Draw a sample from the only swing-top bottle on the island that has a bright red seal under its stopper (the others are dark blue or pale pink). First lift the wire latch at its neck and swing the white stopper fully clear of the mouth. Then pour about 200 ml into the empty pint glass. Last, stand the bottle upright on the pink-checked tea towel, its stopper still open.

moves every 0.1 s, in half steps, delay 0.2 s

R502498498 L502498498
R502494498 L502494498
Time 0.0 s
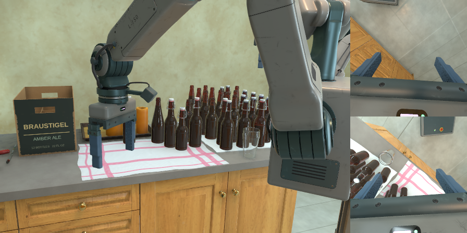C515 R593525566500600500456500410110e682489562 L466566407500600500456500410110e522462355

R502484498e500484500 L502484498e500486502
R502468498e500470500 L502468498e500470500
R502452498e500452498 L502452498e500454500
R502438496e499438490 L502438498e504446500
R502434496e499434490 L502434498e504442502
R502434496e499434492 L502434498e504442502
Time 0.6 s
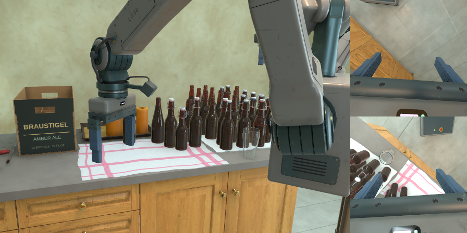C515 R593520567500600500456500410110e682482561 L466561407500600500456500410110e523456355

R502438498e498440498 L502440498e500444502
R502442500e498444500 L500442498e500444500
R502444500e500446500 L500444498e498446500
R502446498e500446502 L502446498e498446500
R502444498e500444500 L502444498e498446500
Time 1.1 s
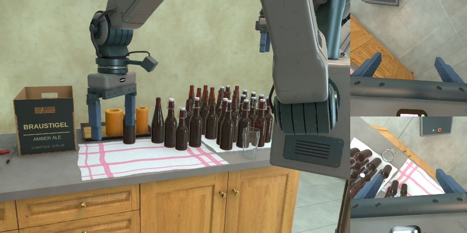C515 R593507566500600500456500410110e682470560 L466548407500600500456500410110e523445355

R502444498e500444500 L502444498e498446502
R502444498e500446500 L502444498e500446502
R502446498e500448502 L502446498e498448502
R502452498e499454508 L502452498e494450499
R502464498e501466516 L502464498e490456499
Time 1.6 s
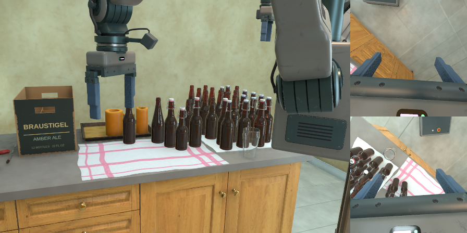C515 R593495567500600500456500410110e682459560 L466536407500600500456500410110e523434355

hold
hold
hold
hold
hold
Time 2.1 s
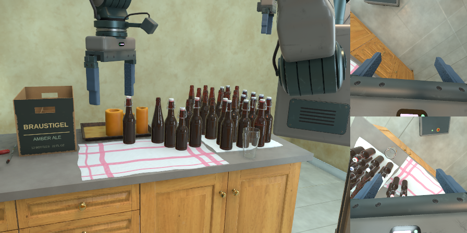C515 R593491567500600500456500410110e682455562 L466532407500600500456500410110e522428355

R500496496
R492506495498504504500
R478516496495508508500
R456534496491512513500
R436548498486518517500
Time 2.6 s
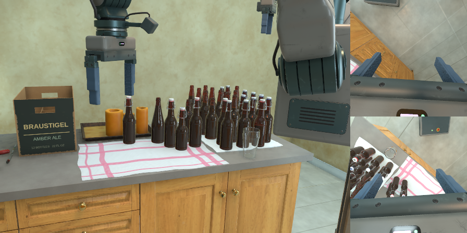C515 R592492566498600499455498411110e681455563 L466532406500600500456500410110e522428355

R410568498478526522500
R392582499472532526496
R378598499467536527500
R373608501465538529495
R375620503465538529500
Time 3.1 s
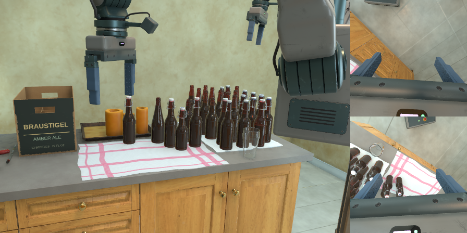C515 R576504566485598487443481420110e673462576 L466532407500600500456500410110e522428355

R381626504465538529500
R391634505467538527500
R399640503469536529497
R408646500473534532500
R416648495473534536500e478666542
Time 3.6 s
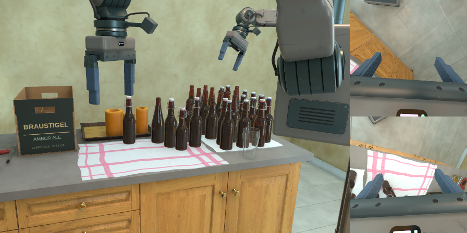C515 R549533568460587471431450448102e662483593 L466532407500600500456500410110e522428355

R427636490475534538500e490658523
R439622485474532540497e503650508
R454600480472532540500e506584501
R468582477470530540500e496510502
R480562478468530539500e498494502
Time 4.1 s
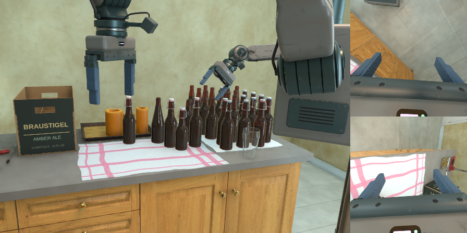C515 R534561566433567468438425475099e660513598 L466532407500600500456500410110e522428354

R490544479466530539500e515534493
R497530486464532539500e529568485
R505520492462532539497e545600470
R512516505465534537500
R519512516467536537500
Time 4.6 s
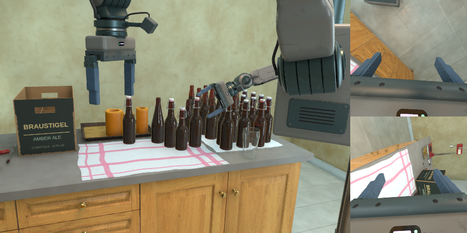C515 R531571563411537473459409507099e663520596 L466532407500600500456500410110e522428355

R528508529471540538500
R535506539473542536500
R544506548477544536500
R554506553479546536500
R565502556481546538500
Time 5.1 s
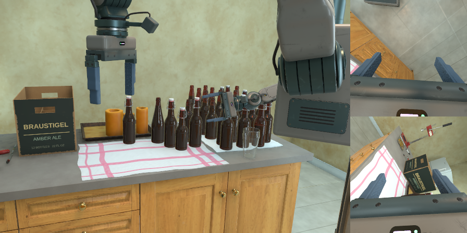C515 R535573568401511491487406532096e673535588 L466532407500600500456500410110e522428355

R579498557482544541497
R591496556484542543500
R603496557484542545500
R614496556482540545500
R624498555480538546500
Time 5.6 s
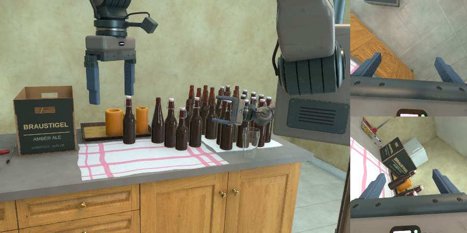C515 R551574581405482525528414543093e683541578 L466532407500600500456500410110e522428355

R636502554480536546500
R646506553478534548497
R654510556478532550500
R662516558478532550500
R667522563476530550500
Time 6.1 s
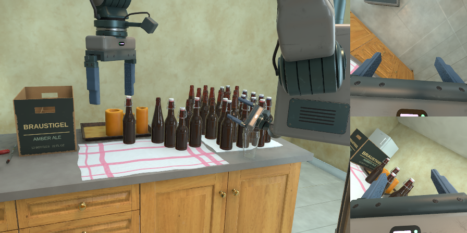C515 R576575591422461549561433544090e691541570 L466532407500600500456500410110e522428355

R671530567476530548497
R668538575474530546500
R661548584474530546500
R645556591472530542500
R622562597469530537500
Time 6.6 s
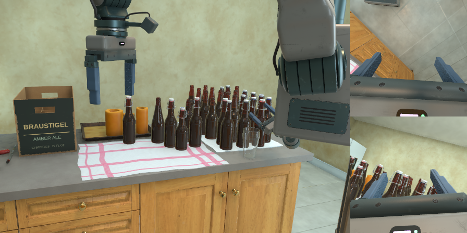C515 R609581605450450571586465537087e697540565 L466532407500600500456500410110e522428355

R588564594467528531500
R556564589468524525500
R526558573470518519500
R507548557475512514500
R499532536481506508500
